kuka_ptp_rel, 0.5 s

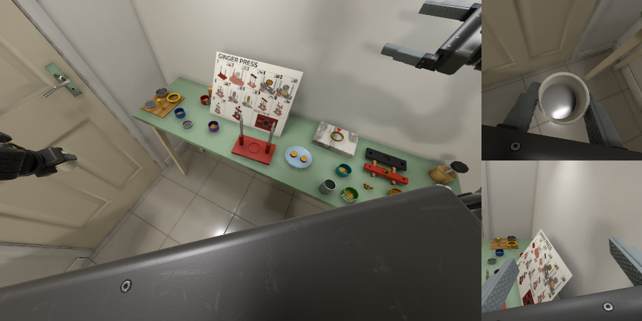R joints 2 64 57 127 -65 9 -108, 455 -462 501, 88 46 -7, 45 -80 41, 110. L joints 82 76 -93 107 -53 -31 -50, 546 545 156, 56 19 -81, 32 -95 0, 51. Torso joints 768. Base. Camera 117 -15 649, 51 -11 -85, -21 -98 0

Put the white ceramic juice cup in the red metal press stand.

R: PTP_REL {A1 0.12, A2 0.16, A3 -0.47, A4 -0.06, A5 0.28, A6 -0.21, A7 0.03}
L: PTP_REL {A1 -0.14, A2 0.19, A3 -0.01, A4 -0.16, A5 0.30, A6 0.16, A7 -0.37}
L: GRIP(40.0)
SET_base({forward 0.7, left -0.1, turn_left -7.53})
